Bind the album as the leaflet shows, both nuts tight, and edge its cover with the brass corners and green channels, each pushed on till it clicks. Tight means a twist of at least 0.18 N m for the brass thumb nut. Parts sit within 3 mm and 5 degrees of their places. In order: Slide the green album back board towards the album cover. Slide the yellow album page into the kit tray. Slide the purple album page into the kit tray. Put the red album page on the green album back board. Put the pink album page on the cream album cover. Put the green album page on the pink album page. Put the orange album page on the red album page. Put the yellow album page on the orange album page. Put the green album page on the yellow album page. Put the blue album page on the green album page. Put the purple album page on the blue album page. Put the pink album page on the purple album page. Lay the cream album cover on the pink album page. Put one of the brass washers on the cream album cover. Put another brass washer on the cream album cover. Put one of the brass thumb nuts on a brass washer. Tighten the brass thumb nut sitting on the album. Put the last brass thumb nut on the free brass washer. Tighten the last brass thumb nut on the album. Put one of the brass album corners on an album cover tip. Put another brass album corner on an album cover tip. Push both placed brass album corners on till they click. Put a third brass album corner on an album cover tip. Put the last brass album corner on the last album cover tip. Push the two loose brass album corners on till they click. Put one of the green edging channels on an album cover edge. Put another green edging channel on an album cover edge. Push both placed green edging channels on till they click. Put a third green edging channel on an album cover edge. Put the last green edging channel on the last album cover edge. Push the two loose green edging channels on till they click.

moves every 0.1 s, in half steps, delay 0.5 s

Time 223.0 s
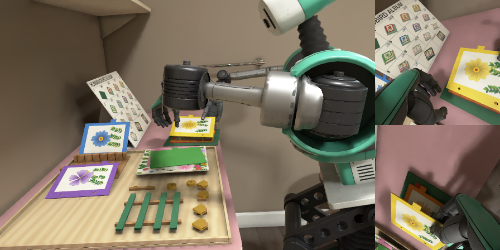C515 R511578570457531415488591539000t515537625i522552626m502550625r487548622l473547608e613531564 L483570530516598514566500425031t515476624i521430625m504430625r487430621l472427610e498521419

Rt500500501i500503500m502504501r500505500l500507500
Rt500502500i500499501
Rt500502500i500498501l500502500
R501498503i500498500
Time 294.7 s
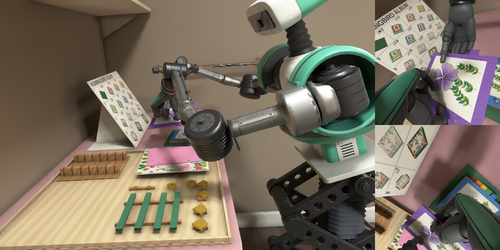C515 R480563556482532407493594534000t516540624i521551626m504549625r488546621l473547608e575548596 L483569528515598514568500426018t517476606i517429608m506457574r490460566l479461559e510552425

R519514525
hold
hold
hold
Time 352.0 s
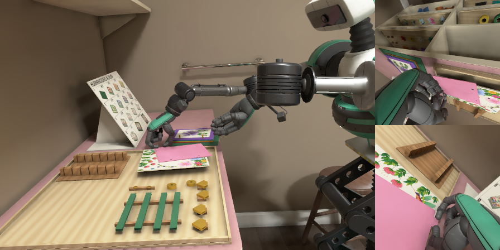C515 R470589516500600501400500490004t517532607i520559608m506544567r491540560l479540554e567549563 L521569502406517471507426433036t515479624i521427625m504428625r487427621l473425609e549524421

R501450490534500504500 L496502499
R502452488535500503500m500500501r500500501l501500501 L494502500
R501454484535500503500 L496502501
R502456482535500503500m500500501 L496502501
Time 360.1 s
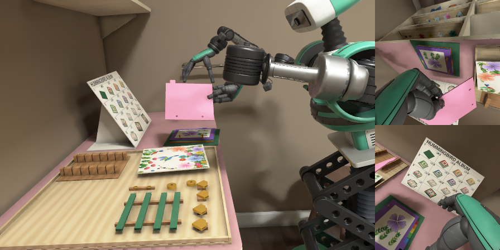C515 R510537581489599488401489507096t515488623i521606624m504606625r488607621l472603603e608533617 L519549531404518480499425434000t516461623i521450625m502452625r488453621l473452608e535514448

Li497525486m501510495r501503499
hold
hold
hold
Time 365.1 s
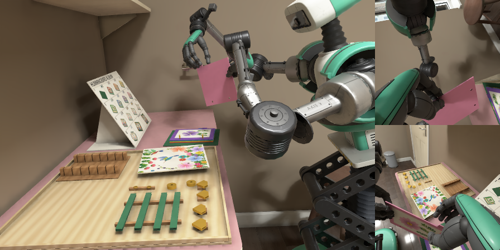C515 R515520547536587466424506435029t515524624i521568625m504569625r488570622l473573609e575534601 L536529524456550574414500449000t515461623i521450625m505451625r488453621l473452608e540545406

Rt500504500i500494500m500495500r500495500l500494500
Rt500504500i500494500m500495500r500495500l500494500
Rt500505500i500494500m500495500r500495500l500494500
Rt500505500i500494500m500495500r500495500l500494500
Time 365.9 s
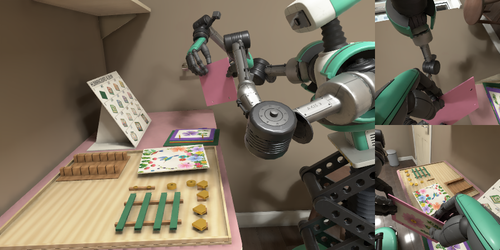C515 R517524545536587466424506435008t515533624i521556626m504557625r488558622l472560610e577536602 L536529524456550574414500449000t515461623i521450625m505451625r488452622l473452608e540545406

Rt505534481i498478490m501490494
Rt506539476i497476487m501489493r501494497
Rt505539477i497476487r502492496
hold
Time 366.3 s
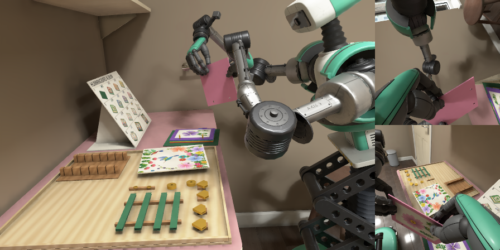C515 R517524545536587466424506435000t515538625i521553625m504552626r488552622l472553610e577536602 L536529524456550574414500449000t515461623i521450625m505451626r488452622l473452608e540545406

Rr501494497 Lt500479491i498515493m500505497r500502499
Lt500498500i500501500m500501500r499500500
Lt500501500i499499500m500499500r500499500l500499500
Lt499501499i499499500m500498500r500498500l500498500
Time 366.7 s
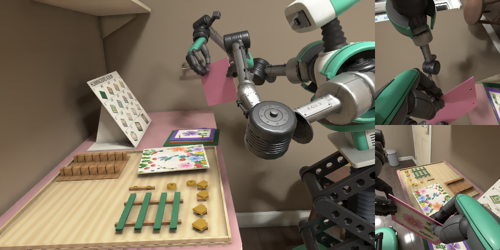C515 R517524545536587466424506435000t516540624i521551626m505550625r487549622l472549610e577536602 L536529524456550574414500449000t515461623i521450625m505451625r488453621l473452608e540545406

Lt499501499i500497500m500497500r501497500l500497500
Lt499501499i500498499m500497500r500496500l500497500
Lt499507500i499487501m500489500r501492500l499489501
Lt499513501i499485500m500487500r500482500l499486501
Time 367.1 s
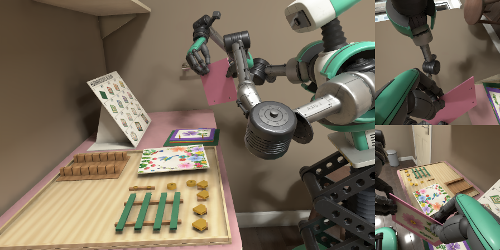C515 R517524545536587466425506435000t516540624i521551626m506550624r487549622l472549610e577536602 L536529524456550574414500449000t517463624i523449626m505451626r487453621l473452608e540545406

Lt499513501i499486500m500487500r500485500l499483501
Lt500508501i500493499m500490500
Lt500501500r499494500l500491500
Ri497474487m499491496 Lt500499500
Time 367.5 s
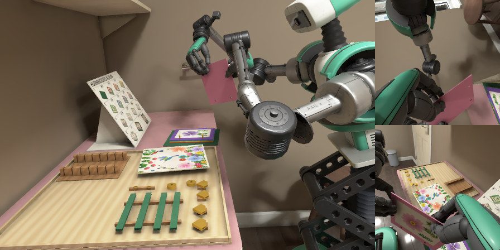C515 R517524545536587466424506435000t516540624i521551626m506550624r487548621l472549610e577536602 L536529524456550574414500449003t516465623i522446625m505448626r488449621l473449608e540545406

hold
hold
hold
hold
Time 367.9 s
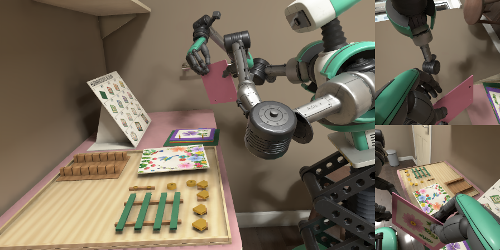C515 R517524545536587466424506435000t516540624i521551626m506550624r488548621l472549610e577536602 L536528524456550574414500449030t515477624i521431626m505433625r488434621l472432610e540545406

hold
hold
R501500503499502497500 L507494490
R500502506497508495500 L520480471
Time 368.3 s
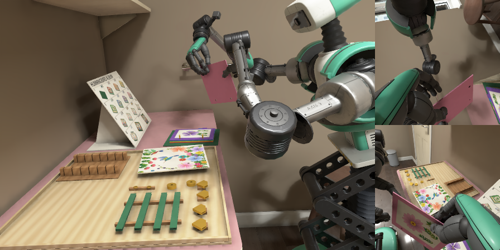C515 R517524545536587466424506435000t516540624i521552626m503550625r488547621l472549610e577536602 L536528524456550574414500449031t515476624i521430625m505430625r487430621l472427610e540545406

R499506510495518488500 L521468459499496496500
R497508516493526483500 L509462463500486487500m499500500
R497510522491528481500 L491466481498478480500
R497508524490530478500 L475472499497474476500
R497504522490532478500 L466474508496474474500
R497498522490530478500 L463472511496472474500
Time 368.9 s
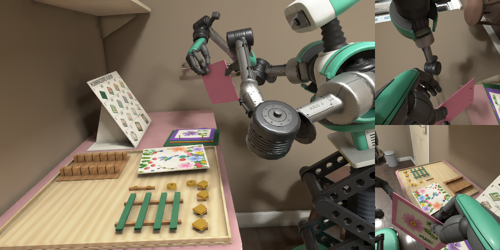C515 R517525547537585462421508440000t516540624i521552626m503550625r488547621l472549610e578537603 L539525519455551574415501448031t515476624i521430625m505430625r487430621l472427610e542544402

R498494520492530479500i497473486r501495497e522490515 L463468511498472474500
R498492520492530479500e521492513 L463466511498472474500
R499490523491530481500e519494512 L463466511497472476500
R499490523490530478500 L463466511497472476500
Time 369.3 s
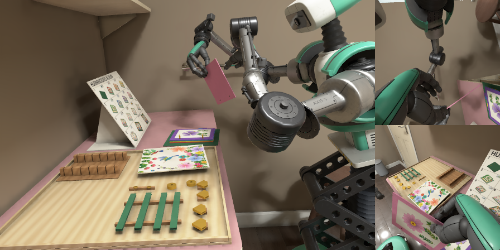C515 R516526551540575448411518458000t516540624i521552626m503550625r488547621l472549610e582538606 L534519517452560564426513433031t515476624i521430625m504430625r487430621l472427610e541538402

R498490520490532478500 L463468511498472474500
R498488520492532479500 L463470511498472474500
R500490521492530479500 L461474511497472476500e495460522
R500492521492530479500 L461478511495472475500
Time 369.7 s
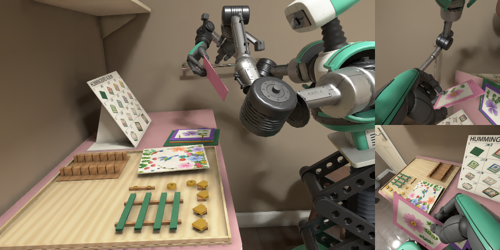C515 R515524555538565434407530476000t516540624i521552626m503549625r488547621l472549610e587537608 L526513519453571552445523419031t515476624i521430625m504430625r487430621l472427610e538530407

R500496521490530478500t504537478i497472485r501496498 L461484511498470474500
R500502521490530478500 L461494511498470474500
R500506521492530479500 L461504511498472474500
R500510521492530479500 L461514511497472476500
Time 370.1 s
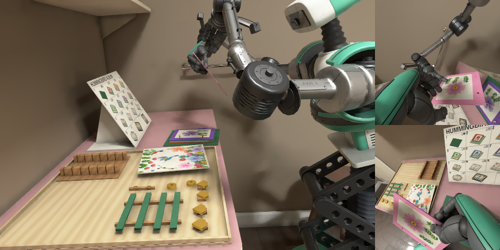C515 R515522558532556423410542493000t516540624i521552626m503549625r488547621l472549610e589536610 L519508521458580542465529411031t515476624i521430625m504430625r487430621l472427610e536525411

R500516519492530479500 L461526511497472476500
R502524520490530478500 L461536511497472476500
R502532520490530478500 L460548513496472474500
R500540519492530479500 L458562512496472474500
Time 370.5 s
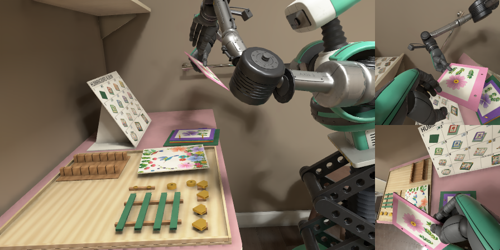C515 R514522563522545413418556509000t516540624i521551626m503549625r488547621l472549610e594535612 L511506523466589531491530405031t515476624i521430625m504430625r487430621l472427610e535518416

R500548519492530479500 L459574510498472474500e494516511
R500556519492532479500 L458588508497472476500e496524507
R502564520492530479500 L460596508497474476500e494530511
R502572520490530480500 L463600511497474476500e496534513
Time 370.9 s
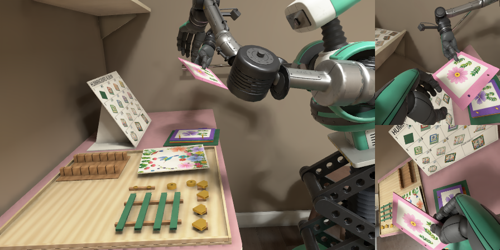C515 R514527567506535407434571523000t516540624i521551626m503549625r488547621l472549610e601536615 L502514525480596521520525405031t515476624i521430625m504430625r487430621l472427610e534517422

R503584518490530478500t503537478r501496498 L465606510496476478500e496538513
R501588517492530479500 L468606509498478480500e496538513
R501598517492530479500 L468608507497478482500
R501604517492530479500 L468606507497480482500
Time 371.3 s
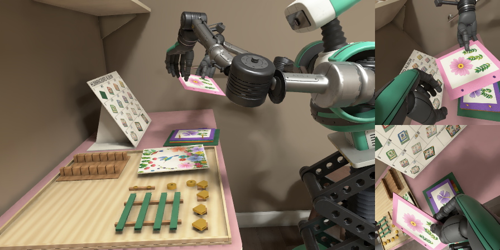C515 R513538571490530405452582531000t516540624i521551626m503549625r488547621l472549610e610536617 L494533527495599516543517411031t515476624i521430625m504430625r487430621l472427610e533522424

R503594516493528481500 L474592504498482485500
R503568511494520486500 L484562503499488489500
R502540507496512492500 L493530502499494496500
L498510499
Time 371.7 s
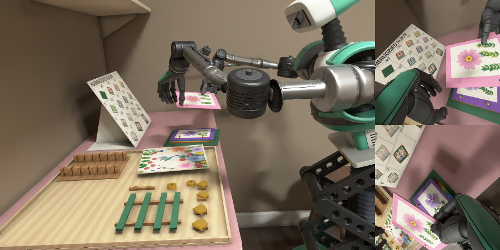C515 R512558575473526407473591533000t516540624i521551626m503549625r488547621l472549610e617536618 L487556529508599514559506420031t515476624i521430625m504430625r487430621l472427610e532531428

hold
hold
L500498500
R499502491503502499500
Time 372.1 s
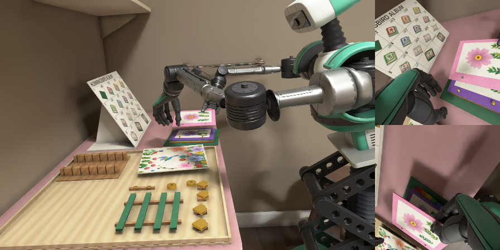C515 R512572578462525411488594531000t516540624i521551626m503549625r488547621l472549610e620536618 L484570530516598514566500425031t515476624i521430625m504430625r487430621l472427610e532536430

R497508476506504500500
R494512465508504502500
R494514460508506502500
R496510467506506500500
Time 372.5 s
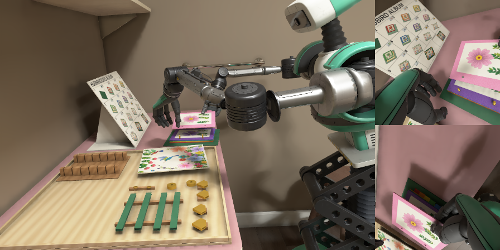C515 R512574578461525411488594531000t516540624i521551626m503549625r488547621l472549610e620536618 L483571530515598514567500426031t515476624i521430625m504430625r487430621l472427610e532537431

R499504483
hold
Rt502537478i497472484r501497499
hold
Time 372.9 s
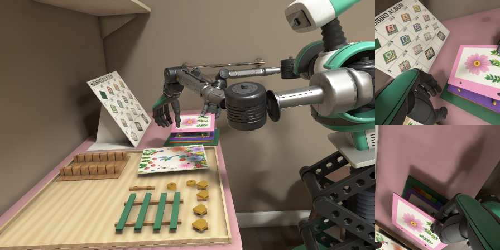C515 R511576572458529414489593536000t516540624i521551626m503549625r488547621l472549610e619538618 L483571530515598514567500426031t515476624i521430625m504430625r487430621l472427610e532537431

R500500500
hold
R500500500
R500500500
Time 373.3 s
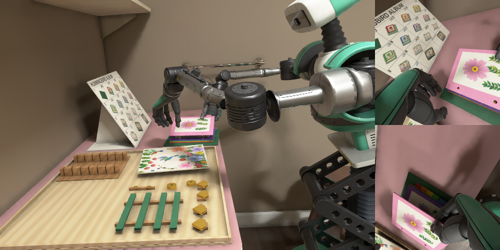C515 R510577570457530415490592538000t516540624i521551626m503549625r488547621l472549610e618538618 L483571530515598514567500426031t515476624i521430625m504430625r487430621l472427610e532537431

R500500500
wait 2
R500502500503498499500
R500506500
R500510500501498498500
R502510501
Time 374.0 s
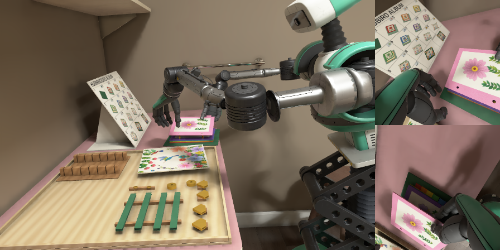C515 R510577570457530415490592538000t515540623i521551626m503550625r488548621l472549610e618538618 L483571530515598514567500426031t515476624i521430625m504430625r487430621l472427610e532537431

hold
R501502498
Rt502537479r501495497
hold
hold
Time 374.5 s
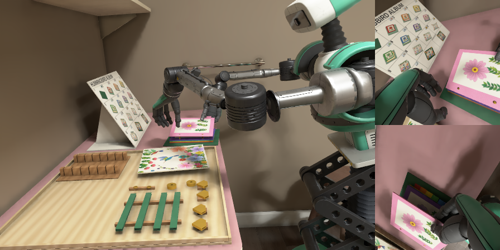C515 R510579570459532415491592539000t515540623i521551626m503550625r488548621l472549610e617539617 L483571530515598514567500426031t515476624i521430625m504430625r487430621l472427610e532537431

hold
R502496501i497471484r500497498
hold
hold
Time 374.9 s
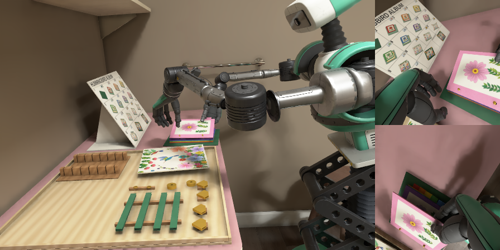C515 R510580570459532415491592539000t515540624i521551626m503549625r488547621l472549610e617539617 L483571530515598514567500426031t515476624i521430625m504430625r487430621l472427610e532537431

hold
Rt500520492i498485494m501496498r501498499
Rt500501500i499500500m500499500r501500500
Rt500499500i501501500m500501500r500501500l500501500
Rt501499500i503502501m500502500r500502500l500502500
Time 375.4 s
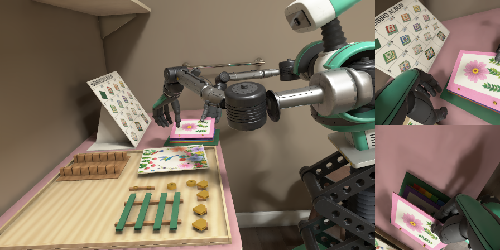C515 R510579570459532415491592539000t515540624i521551626m503550625r487548621l472549610e617539617 L483571530515598514567500426031t515476624i521430625m504430625r487430621l472427610e532537431

Rt500499499i501503500m500503499r499503500l500503500
Rt500499499i501504500m500503500r500503500l500504500
Rt500492500i501513500m500510500r500511500l500510500
Rt500490500i501514499m500510501r500512500l500513500
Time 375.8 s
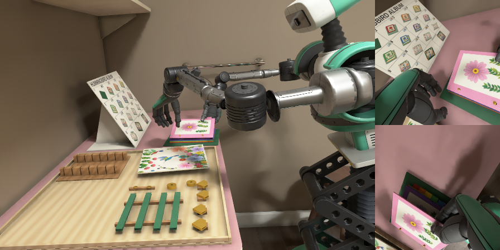C515 R510579570459532415491592538000t515538624i519552626m503550625r488548621l472549610e617539618 L483571530515598514567500426031t515476624i521430625m504430625r487430621l472427610e532537431

Rt500493500l500510500
Rt500499500i500502498m501503500
Rt500503501i500498500
hold
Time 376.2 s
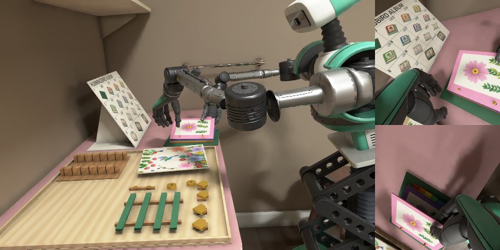C515 R511579570459532415491592538002t515536624i520553626m503553625r488551621l472553610e617539618 L483571530515598514567500426031t515476624i521430625m504430625r487430621l472427610e532537431

R503500503t500502500m500501500
R506500506
R515500517m500502501
R527498534
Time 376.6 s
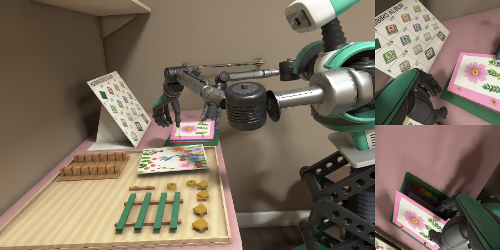C515 R511579570459532415491592539019t515529624i521564625m504562625r487563621l472565610e618539618 L483570530515598514567500426031t515476624i521430625m504430625r487430621l472427610e532537431

R535494542
R539490544m500499500
R538472531
R534444513
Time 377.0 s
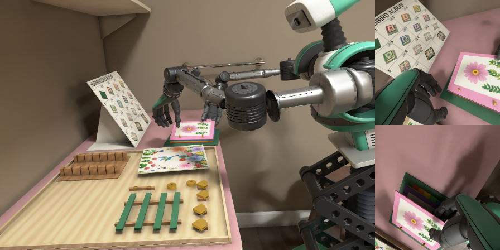C515 R512579572459532415491592539016t515531624i521563626m504562625r487563621l472565610e619538618 L483571530515598514567500426031t515476624i521430625m504430625r487430621l472427610e532537431

R525444500
R511470497
hold
hold
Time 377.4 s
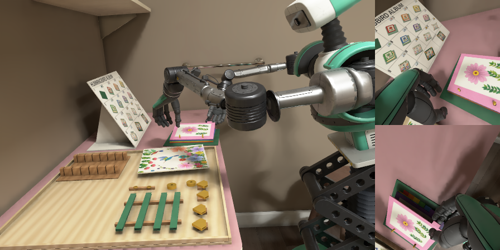C515 R520577580458532415491592539016t515531624i521563625m504563626r487563621l472565610e628529618 L483571530515598514567500426031t515476624i521430625m504430625r487430621l472427610e532537431

hold
R500498500
R497496495t500497500i500502500m500503500r500503501l501503500 L500496494t500502500i500497500m500497500r500497500l500498500
R479484468508496494500t500491500i500508500m500509500r500509501l501509500 L493482462500498500500t500508500i500492500m500491500r500492500l500492500
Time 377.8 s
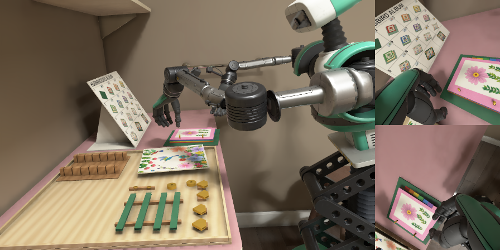C515 R523569580459532415490592539016t515531624i521563625m504562626r487563621l472565610e632525618 L484570530515598514567500426031t515476624i521430625m504430625r487430621l472427610e532537431

R458470441516492490500t500486500i500513500m500514500r500512500l500514500 L487468427500496500500t500513500i500487500m500486500r500486500l501487500e508486442
R444464424518492489500t500483500i500517500m500516500r500512500l501513500e391570493 L483464407500494500500t500517500i500484500m500484500r500484500l500484499e512484428
R444468419519492487500t500482500i500518500m500517500r500514500l500517499e376558480 L484466403500494500500r500488500e515488431
R444474419519492487500t500486500i500514500m500514500r500515500l500513499e370544467 L486474403501494498500l500495499e518494435
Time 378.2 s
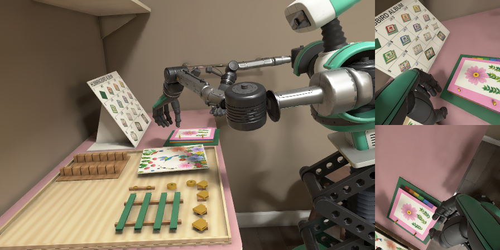C515 R523569580459532415490592539017t515531624i521563625m504563626r487563621l472565610e631526618 L483570530515598514567500426032t515477624i521430625m504430625r487429621l472427610e532537431

R444480419519492487500r500512500e371528455 L484480403501494498500e520496437
R442488417519492487500 L483490402498494499500e523500440
R442494417519492487500l500501500 L483496400498496499500e527502441
R442498417518492489500 L483502400500496500500
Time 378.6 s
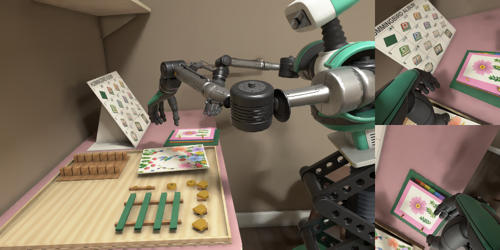C515 R513563565467545417496587549053t515513624i521582626m504581626r487578622l473583610e610539617 L480563512514598515570501428065t515493625i521413625m504413626r487412621l472409609e535534417

R442504417518490489500 L484506403500494500500
R444510419519490487500 L484512403500494500500
R444512419519492487500 L483516402501494498500
R444514419518492489500 L483516402499494497500
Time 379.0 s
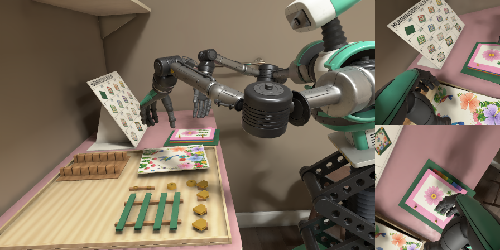C515 R501561548478559422501580560070t515504624i521589626m504590626r487590622l472591609e584542605 L476561491514598515573500431069t515496624i521411625m504411626r487410621l472409608e540534403

R447514422518492491500 L485514409498494499500e528498465
R469508452510496495500 L491508443
R490502484 L496502478
R499500504
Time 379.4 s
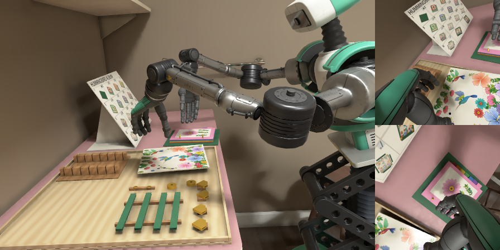C515 R489563531490571430504571571070t515504624i521589626m504590626r487590622l472591609e563539587 L472564470514598516576500435069t515496624i521411625m504411626r487410621l472409608e546536392

hold
R500500500500500500500
hold
R501500498 L502500501501492496500
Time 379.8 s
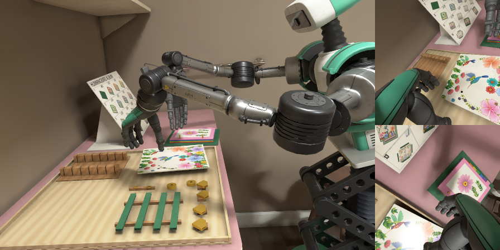C515 R482565520496577436505564577070t515504624i521589626m504590626r487590622l473590609e555535572 L469566457513598516577500437069t515496624i521411625m504411626r487410621l472409608e550536388

R501502498 L505502504502480492500
R499502496 L508504502504470489500
R500502494 L508504502504466487500
R500502494 L506504500503466484500
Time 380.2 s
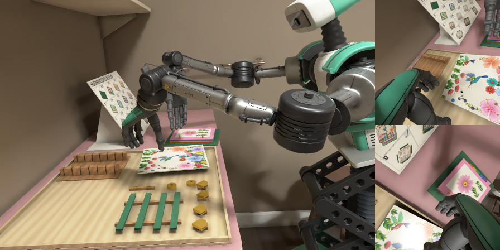C515 R482565521496577436505564576070t515504624i521589626m504590626r487590622l473590609e555535572 L470566457513598516577500437069t515496624i521411625m504411626r487410621l472409608e550536388

R499504496 L506504500502466486500
R499504496 L508504502504466487500
R499502496500498500500 L508504502504466487500
R499502496 L508504500502466486500
